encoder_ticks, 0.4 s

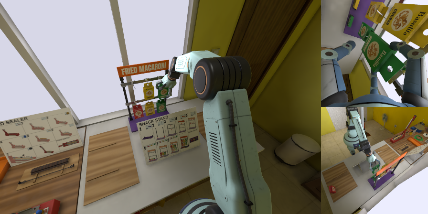R joints 12 33 75 18 40 -25, 697 -95 1125, 50 9 -86, 87 2 50, 87, tips 0 -57 147, 43 22 146, -43 23 146. Torso joints 318. Base. Camera 47 180 1578, 70 -26 -66, -35 -94 0
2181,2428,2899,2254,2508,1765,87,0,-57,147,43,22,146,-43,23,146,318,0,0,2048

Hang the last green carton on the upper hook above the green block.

2176,2472,2829,2242,2531,1783,73,0,-57,147,34,20,146,-34,21,146,318,0,0,2048
